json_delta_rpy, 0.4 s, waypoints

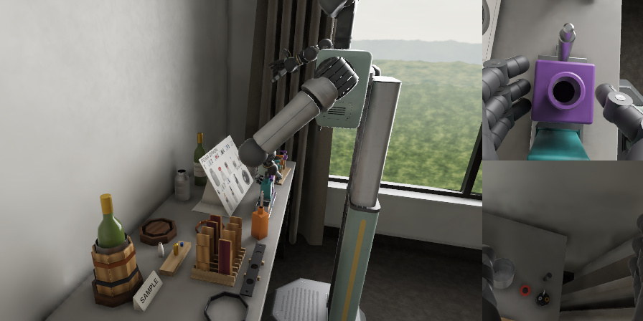R 379 -525 1372, 86 -9 -50, 14 -90 41, 126, tips 0 -75 145, 23 74 147, 0 74 147, -23 74 147. L 310 -150 885, 1 -58 -82, -100 -1 0, 61, tips 0 41 145, 23 -39 147, 0 -38 146, -23 -38 147. Base. Camera 121 1274 1533, 22 -91 -36, -97 -24 3

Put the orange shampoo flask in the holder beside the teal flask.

{"right": {"position": {"x": 0.2, "y": -0.4, "z": -0.2}, "rotation": {"roll": 0.0, "pitch": -0.1, "yaw": 0.0}}, "left": {"position": {"x": -0.1, "y": 2.0, "z": 3.7}, "grip": 0.52, "thumb": {"thumb_x": 0.0, "thumb_y": 2.4, "thumb_z": -0.1}, "index": {"index_x": 0.0, "index_y": -2.8, "index_z": -0.1}, "middle": {"middle_x": 0.0, "middle_y": -2.6, "middle_z": 0.0}, "ring": {"ring_x": 0.0, "ring_y": -2.7, "ring_z": 0.0}}, "base": {"forward": -0.1, "left": -0.1, "turn_left": 0.0}}
